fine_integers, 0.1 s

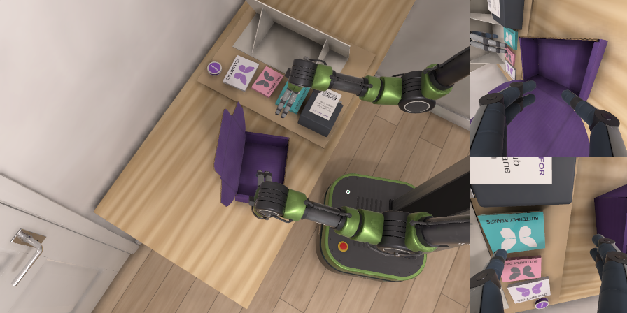R 542 -248 894, 16 13 -98, 24 96 17, 126, tips 0 -75 145, 12 74 146, -12 73 146. L 589 102 956, 14 -65 -74, 2 75 -66, 40, tips 0 29 146, 12 -28 146, -12 -28 146. Base. Camera 603 438 2144, 6 -33 -94, -98 -18 0
54158,-24803,89401,3797,29625,2280,12610,0,-7543,14509,1152,7431,14620,-1151,7301,14633,58918,10229,95623,-468,28139,-10577,3970,0,2906,14553,1151,-2778,14647,-1151,-2769,14637,0,0,0

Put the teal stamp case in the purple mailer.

52445,-30297,87320,4660,29573,-275,12610,0,-7511,14499,1151,7418,14603,-1151,7430,14647,58919,10229,95604,-471,28149,-10570,4031,0,2946,14534,1152,-2721,14638,-1151,-2790,14638,-2,11,0
